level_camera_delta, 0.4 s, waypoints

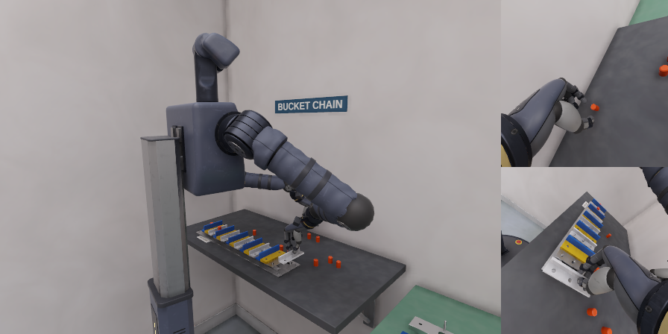R 153 527 1067, -4 100 3, -65 -5 75, 0, tips 15 38 124, 23 53 126, 5 53 125, -10 43 56, -22 42 51. L 284 520 1316, 2 100 -1, -100 2 -8, 18, tips 15 -24 124, 15 -70 125, 6 -43 74, -10 -40 66, -21 -39 60. Base. Camera 617, 0 18 98, 100 2 0

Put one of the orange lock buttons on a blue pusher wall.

R458505554501499499499t503522491i498489496m501490495r500500500l500500500 L530537514501485500486t500496499i500506499m501500500r500499500l501500500 B500500500
